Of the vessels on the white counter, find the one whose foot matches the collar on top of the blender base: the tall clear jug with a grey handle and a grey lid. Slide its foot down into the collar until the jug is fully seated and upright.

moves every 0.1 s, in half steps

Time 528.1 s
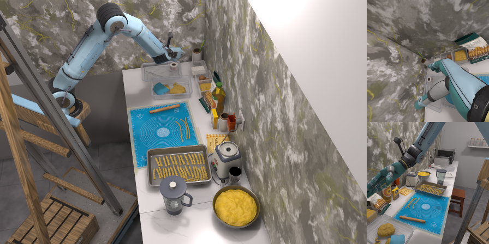C547 R478812678466531589588543519096t515488623i521606624m504606625r487607622l472604602e425712586

R498498499
Rt500499499i500502499
Rt500492497i500509496m500505498r500503499
Rt499485492i500515491m500514492r500509495l499505497
Rt501480487i500522485m500516489r500515490l499511492
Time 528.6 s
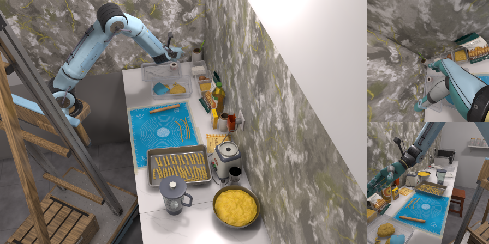C547 R478812678466531588588543519096t515481620i521612622m504611623r487610620l472605602e425712586

Rt501483487m500515488r500517488l498518484
Rt499490491l499514487
Rt500495495i500505495m500508493r500508494
Rt500498497r500506495l499504495
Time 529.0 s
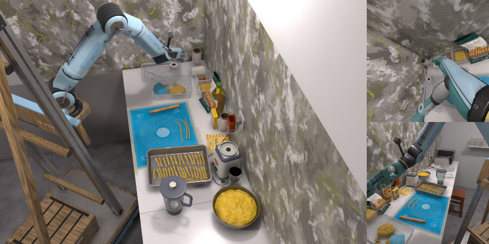C547 R478812678466531588588543519096t515465608i521628609m504627611r487627608l470622587e425712586

Rt500501500i500499500m500501499r500502498l500501499
R499500490498504499500t500505505i500494506m500495505r500494505l502496505
R507504476499510497500t500509507i500490508m500491508r500489509l502493508
R515510448496524495500t500511508i500488509m500489509r500487509l502490509
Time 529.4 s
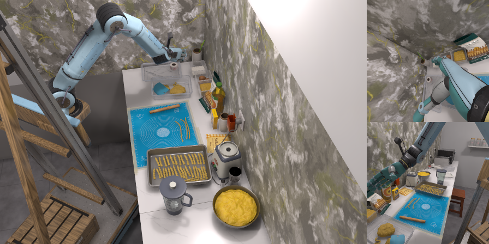C547 R478812677467532589589543517096t515469611i521624612m504625613r487624611l471619590e425712586

R528520418496536492500t500510507i500488508m500489508r500491506l501491508
R536528387492550490500i500495504m500495504r500494504l500496503
R540534363491558489500t500504503i500495503m500495503r500496503l499499501
R541538347489564488500t500503502m500497502
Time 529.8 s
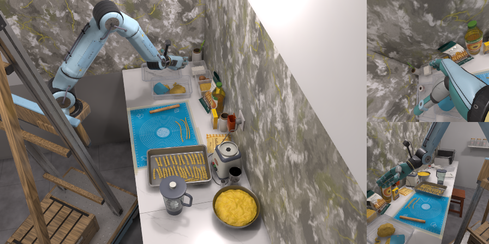C547 R484816662490536593592539495096t515479618i521614619m504615620r487614618l472609599e421709587

R539538339490566486500m500498501
R537538335490568486500t500506501i500492503m500495502
R533540335490568486500t500498498i500500501m500499500
R526540335489566488500t500504501i500501500e510516533
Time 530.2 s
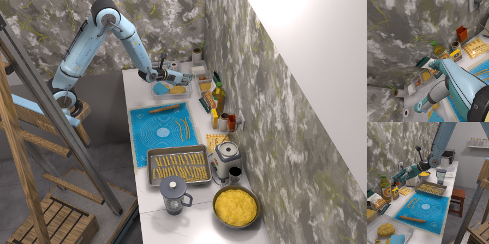C547 R492823637525540588587531461096t515483620i521608622m504611622r487613619l472610598e419708590

R519540333489566488500t500499500
R514538334489564488500m500501500
R509540334489564488500
R505538333490564486500t500499500
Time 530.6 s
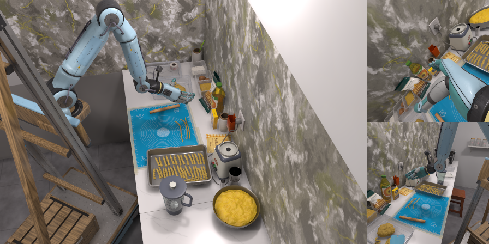C547 R496829610556542572570523432096t515483620i521612621m504612622r487613619l472610598e423712594

R498540333490564486500
R492540334490564486500
R487540335490564486500
R481540336489564488500
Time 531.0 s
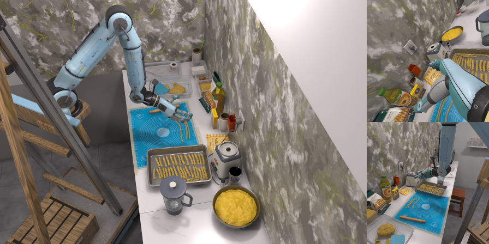C547 R496836583579541546544515411096t515482620i521612621m504612622r487613619l472610598e431720596

R477540336489562488500
R470540339492562487500
R466540341492564487500
R461542342490564486500
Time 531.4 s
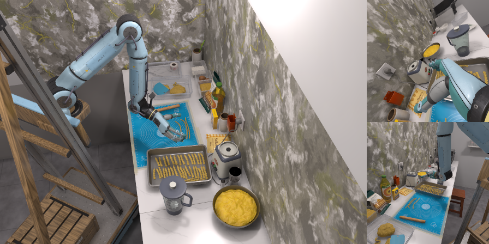C547 R493842556592537515513508401096t515482620i521612621m504612622r487613619l472610598e441731596

R455542343490564486500
R450544344490564486500
R445544348490566486500
R438544351490566486500
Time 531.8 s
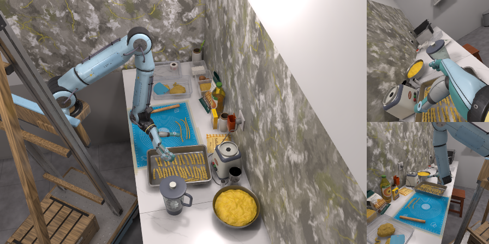C547 R486849530593530480479502402096t515482620i521612621m504612622r487613619l472610598e450745592

R434544353490568486500
R431542361492566487500
R432540371491562489500
R441534394492554490500
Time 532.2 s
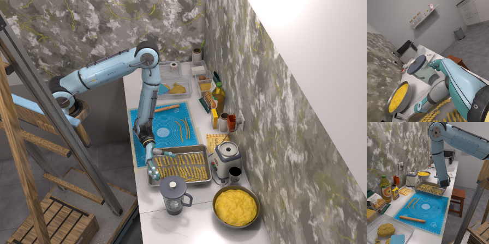C547 R475855507582522447446500416096t515482620i521612621m504612622r487613619l472610598e458757584

R452526420493542493500
R468516450496528495500
R482508473
hold
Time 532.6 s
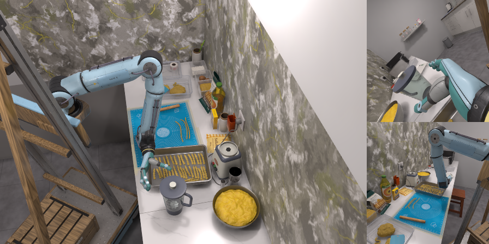C547 R469859496571518432431500427096t515482620i521612621m504612622r487613619l472610598e461763578

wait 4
R498498499
R497496501
hold
R496496499
hold
hold
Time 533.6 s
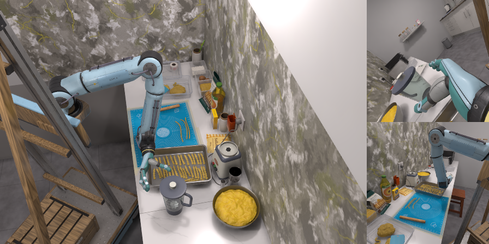C547 R468859495571518432431500428096t515482620i521612621m504612622r487613619l472610598e461763578

hold
R506504492
R515512484
R530524469
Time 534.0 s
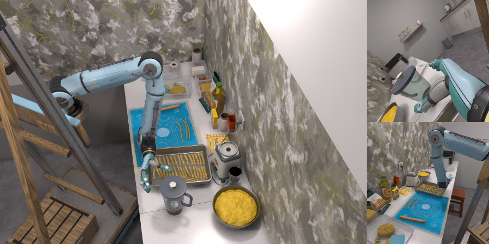C547 R470860494571518432430500428096t515482620i521612621m504612622r487613619l472610598e461764577

R545532458
R558532445
R564526437
R560514439
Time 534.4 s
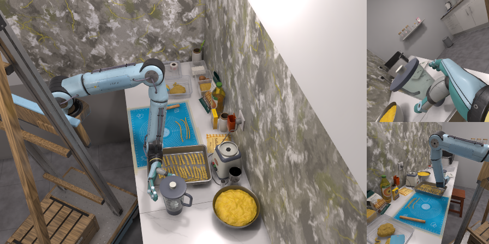C547 R479865486571517431430500428096t515482620i521612621m504612622r487613619l472610598e463769572

R551506448
R541500460
R531498468
R519498479
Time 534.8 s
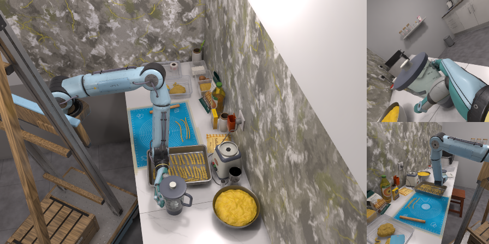C547 R485866479571517431430500428096t515482620i521612621m504612622r487613619l472610598e463771568

hold
R502498497
hold
hold
Rt500504502i500496502m500496502r500496502l500493505
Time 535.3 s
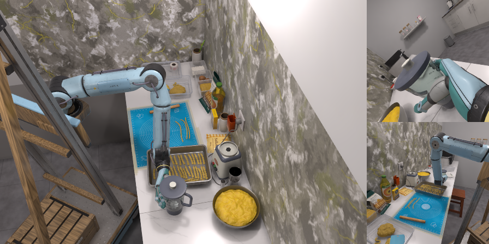C547 R486866478571518432430500428096t515482620i521612621m504612622r487613619l472610598e463771567

Rt500505503i500495503m500495503r500494503l500492505
Ri500495503m500495503
Rt500504502i500500499m500495502r500495501
Rt500506502i500502499m500494501r500495500
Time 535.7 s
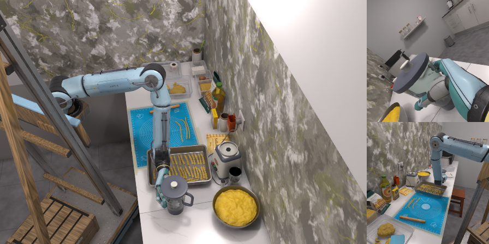C547 R486866478571518432431500428096t515487623i521607623m504606625r488605621l472602603e463771567

Rt500501500m500495500r500495500
Rm500496500r500494500
Rm500496500r500494500l500501500
Rm500495500r500494500l500504498
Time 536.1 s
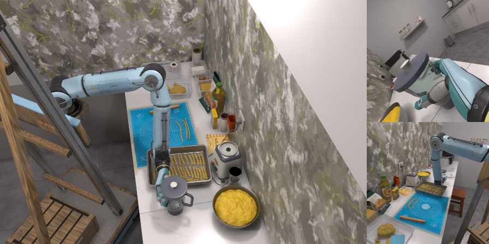C547 R486866478571518432430500428096t515488623i521610622m504600625r488598621l472603603e463771567

Rt500499500m500495500r500494500
Rm500495500r500494500
Rm500495500r500494500
Rt500501501i500498501m500501500r500503500
Rt500514504i500492503m500498500r500505500l500498501
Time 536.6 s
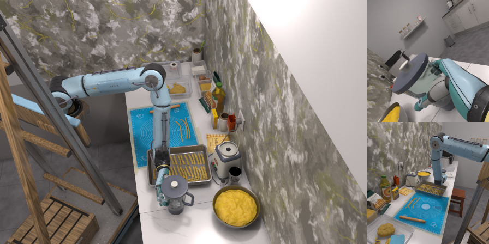C547 R486866478571518432431500428096t515485622i521610622m504596625r488593621l472606601e463771567

Rt501528505i499486504m500495500
Rt501535505i499482505m500489500r500501500
R498492499t501529503m500486500r500496501l500501499
R497482501t500528502i500482504m500482499r500495501
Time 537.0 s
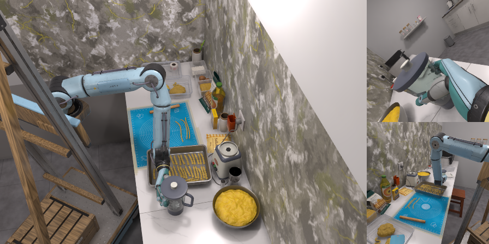C547 R486866478571518432430500428092t515495625i521606624m504598625r488597621l472604602e463771567

R497466501i500479505r500495501l500502499
R497448501i500481504m501484499
R498440499t502531503i500484504m501485499
R498442499
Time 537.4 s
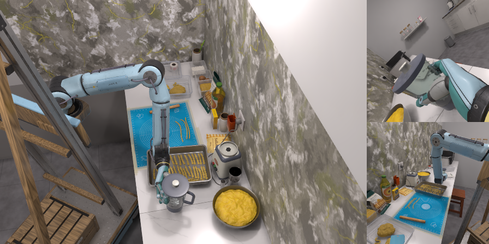C547 R486860478571518432431500428090t513493624i521601626m503595626r487594622l472606601e462766568

R498456499t503531503i500487503r500498500l500499501
hold
hold
Rt504531503m501487499l500498501
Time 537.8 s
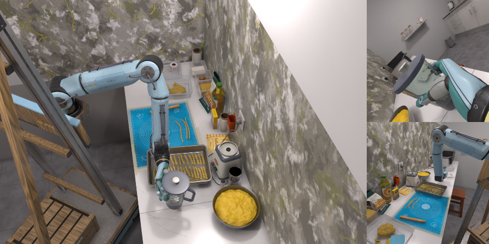C547 R486855478571518432431500428091t513493624i521602625m503595626r487594622l472605602e461761568

hold
Ri499486503l500498501
Rr500498500l500497501
R499494502499498497500l500497501
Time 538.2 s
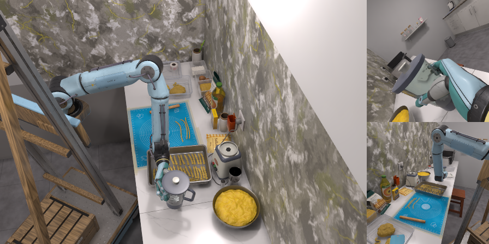C547 R486854478571518432431500428091t515493624i521603625m504595625r487594622l472599605e461761568

R504488508499492497500l500497501
R512476515499484497500l500497501
R521462523499474494500l499501500
R531452533497464493500
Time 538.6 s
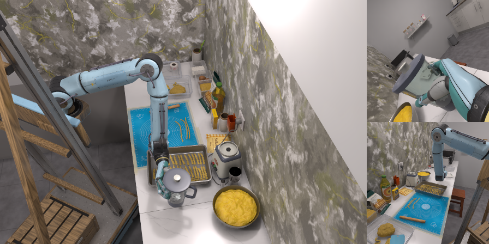C547 R488852480576516437436500423091t515492624i521603625m504595625r487594622l473592608e460759569

R538444540498456492500e484460513
R542440545497452493500e482456512
R542438545496450492500e484460506
R544440546496450492500t502531503l500499500
